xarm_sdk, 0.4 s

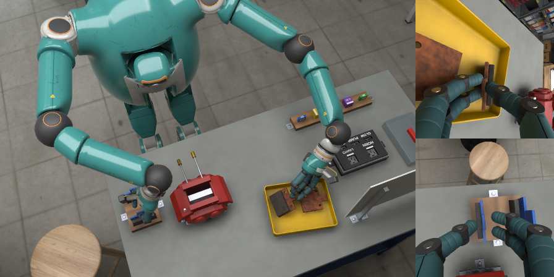R 525 -174 953, -8 -36 -93, -100 3 8, 18, tips 0 -18 145, 12 17 147, -12 17 147. L 629 292 902, 36 -64 -68, 1 -73 68, 1, tips 0 8 145, 12 -10 146, -12 -10 146. Base. Camera 964 -56 2128, -45 11 -89, 33 94 -5
right.set_servo_cartesian([525.4, -173.8, 953.0, 175.2, -21.5, -89.9])
right.set_gripper_position(123)
right.move_thumb(0.0, -18.3, 145.5)
right.move_index(11.5, 17.1, 146.7)
right.move_middle(-11.5, 17.0, 146.7)
left.set_servo_cartesian([629.0, 292.0, 901.9, 135.0, -14.7, 14.9])
left.set_gripper_position(6)
left.move_thumb(0.0, 8.1, 144.9)
left.move_index(11.5, -10.1, 146.0)
left.move_middle(-11.5, -9.6, 146.4)
base.move(0.0, 0.0, 0.0)

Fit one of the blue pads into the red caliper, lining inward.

right.set_servo_cartesian([525.7, -177.3, 936.1, 175.7, -21.5, -89.6])
right.set_gripper_position(122)
right.move_thumb(0.0, -18.9, 145.4)
right.move_index(11.5, 17.4, 146.8)
right.move_middle(-11.5, 17.4, 146.8)
left.set_servo_cartesian([629.2, 291.9, 901.7, 135.0, -14.7, 15.0])
left.set_gripper_position(137)
left.move_thumb(0.0, 20.7, 144.9)
left.move_index(11.5, -22.0, 146.1)
left.move_middle(-11.5, -21.4, 146.5)
base.move(-0.1, 0.0, 0.0)
